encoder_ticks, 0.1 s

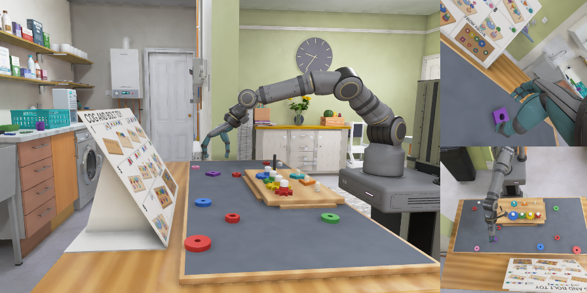R joints -25 48 -43 68 37 39 -8, 667 -9 92, 0 0 -100, 98 -19 0, 56, tips 13 5 104, 18 74 106, 3 73 105. Torso joints 533. Base. Camera 753 986 265, -10 -98 -14, -100 10 1
1766,2594,1556,2823,2471,2489,1953,56,13,5,104,18,74,106,3,73,105,533,0,0,2048

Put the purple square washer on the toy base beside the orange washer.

1731,2652,1480,2793,2446,2505,2121,57,13,4,104,18,74,105,3,73,105,533,0,0,2048
